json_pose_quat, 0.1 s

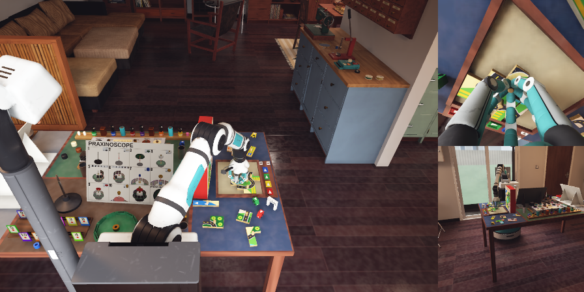R 659 -296 812, 4 -2 -100, 95 -31 4, 6, tips 0 -11 146, 10 -3 146, 6 9 147, -7 9 146, -11 -4 147. Base. Camera -452 -154 1880, 80 -3 -60, -2 -100 2
{"arm": {"position": [0.659, -0.296, 0.812], "rotation": [0.019, 0.810, 0.586, 0.011], "gripper": 0.006, "thumb": [0.000, -0.011, 0.146], "index": [0.010, -0.003, 0.146], "middle": [0.006, 0.009, 0.147], "ring": [-0.007, 0.009, 0.146], "little": [-0.011, -0.004, 0.147]}, "base": [0.000, 0.000, 0.000]}

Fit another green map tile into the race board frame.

{"arm": {"position": [0.658, -0.296, 0.811], "gripper": 0.000, "thumb": [0.000, -0.008, 0.144], "index": [0.005, -0.002, 0.143], "middle": [0.003, 0.005, 0.144], "ring": [-0.004, 0.005, 0.143], "little": [-0.006, -0.003, 0.144]}}
